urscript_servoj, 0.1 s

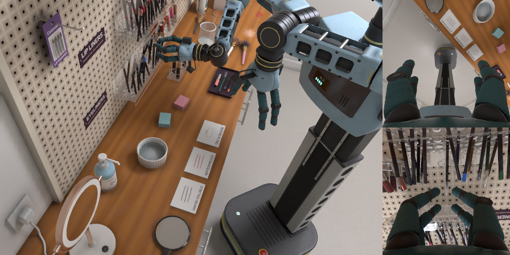R joints -5 98 -30 131 -11 -85 33, 454 -505 268, 70 -70 -16, 71 70 5, 20, tips 19 -18 130, 19 18 130, -19 18 130, -19 -18 130. L joints 137 11 -111 87 -44 86 -24, 412 -9 417, 0 0 -100, 0 -100 0, 112, tips 19 66 131, 19 -66 131, -19 -66 131, -19 66 131. Torso joints 859. Camera 874 426 1009, -35 -55 -76, -89 45 9
servoj([-0.0822, 1.7021, -0.5264, 2.2879, -0.1962, -1.4884, 0.5827]) # right
rq_move(209) # right
set_thumb([0.019, -0.018, 0.130]) # right
set_index([0.019, 0.018, 0.130]) # right
set_middle([-0.019, 0.018, 0.130]) # right
set_ring([-0.019, -0.018, 0.130]) # right
servoj([2.3898, 0.1905, -1.9342, 1.5192, -0.7621, 1.4927, -0.4271]) # left
rq_move(0) # left
set_thumb([0.019, 0.066, 0.131]) # left
set_index([0.019, -0.066, 0.131]) # left
set_middle([-0.019, -0.066, 0.131]) # left
set_ring([-0.019, 0.066, 0.131]) # left
set_torso([0.859])

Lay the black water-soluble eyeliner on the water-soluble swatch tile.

servoj([-0.1066, 1.5511, -0.5111, 2.1429, -0.4378, -1.4765, 0.5618]) # right
rq_move(240) # right
set_thumb([0.019, -0.019, 0.131]) # right
set_index([0.019, 0.019, 0.131]) # right
set_middle([-0.019, 0.019, 0.131]) # right
set_ring([-0.019, -0.019, 0.131]) # right
servoj([2.3894, 0.1899, -1.9343, 1.5182, -0.7619, 1.4934, -0.4275]) # left
